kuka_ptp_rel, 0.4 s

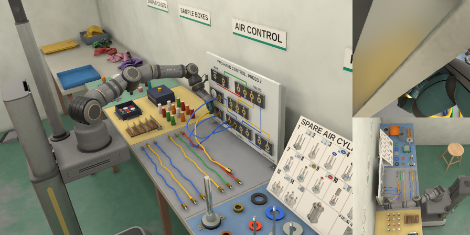R joints -30 78 -51 41 13 73 105, 636 21 91, 14 -1 -99, -5 -100 0, 7, tips 13 30 103, 16 50 106, 3 49 105. Torso joints 580. Base. Camera -82 -1285 881, 33 81 -48, 89 -44 -12

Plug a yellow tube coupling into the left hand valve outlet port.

PTP_REL {A1 1.38, A2 1.03, A3 0.10, A4 -2.99, A5 0.04, A6 1.29, A7 0.17}
GRIP(0.0)
